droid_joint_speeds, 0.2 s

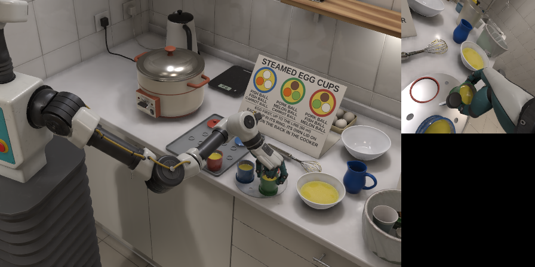R joints 15 53 75 14 -88 77, 385 -687 60, -1 0 -100, -1 -100 0, 51, tips 15 13 124, 24 79 126, 6 80 126, -10 43 56, -22 42 51. Torso joints 407. Base. Camera -952 -1046 1236, 73 34 -59, 42 -91 0

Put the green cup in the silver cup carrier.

[-0.04, -0.03, -0.02, -0.03, 0.06, 0.03, 0.62, 0.000, 0.000, 0.000, 0.000, 0.000, 0.000, 0.000, 0.000, 0.000, 0.000, 0.000, 0.000, 0.000, 0.000, 0.000, 0.000, 0.000, 0.000, 0.00]
